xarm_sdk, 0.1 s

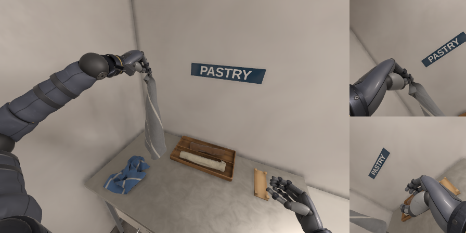R 531 -152 1207, 35 94 0, 94 -35 1, 40, tips 15 20 124, 21 74 126, 4 74 125, -13 75 122, -27 77 109. L 605 395 1526, 73 -2 -68, -68 3 -73, 0, tips 13 -50 123, 23 -49 125, 4 -49 125, -13 -47 122, -28 -49 109. Base. Head 26 32. Camera 131 39 1663, 77 37 -52, 44 -90 0
right.set_servo_cartesian([531.1, -151.7, 1207.1, 94.9, -89.6, 154.4])
right.set_gripper_position(351)
right.move_thumb(15.1, 19.6, 124.1)
right.move_index(21.0, 74.0, 125.7)
right.move_middle(3.9, 74.3, 125.2)
right.move_ring(-12.6, 75.1, 121.5)
right.move_little(-27.2, 77.0, 109.2)
left.set_servo_cartesian([604.7, 395.0, 1526.0, -132.7, 0.2, -92.0])
left.set_gripper_position(0)
left.move_thumb(13.5, -50.4, 122.6)
left.move_index(23.2, -49.5, 125.5)
left.move_middle(4.0, -48.6, 124.6)
left.move_ring(-12.6, -46.6, 121.8)
left.move_little(-27.7, -48.8, 109.2)
base.move(0.0, 0.0, 0.0)
head.move(25.9, 31.6)

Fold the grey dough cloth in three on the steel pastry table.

right.set_servo_cartesian([530.8, -152.9, 1205.0, 99.6, -89.7, 149.7])
right.set_gripper_position(348)
right.move_thumb(15.2, 19.3, 124.2)
right.move_middle(4.0, 73.9, 125.3)
right.move_ring(-12.6, 74.4, 121.5)
right.move_little(-27.4, 77.0, 109.4)
left.set_servo_cartesian([596.4, 359.0, 1529.0, -132.1, 0.0, -95.5])
left.move_thumb(18.3, -73.3, 110.1)
left.move_index(19.2, -32.3, 117.0)
left.move_middle(4.9, -41.5, 121.5)
left.move_ring(-12.7, -47.1, 121.9)
left.move_little(-27.7, -49.6, 109.2)
base.move(0.2, 0.0, 0.0)
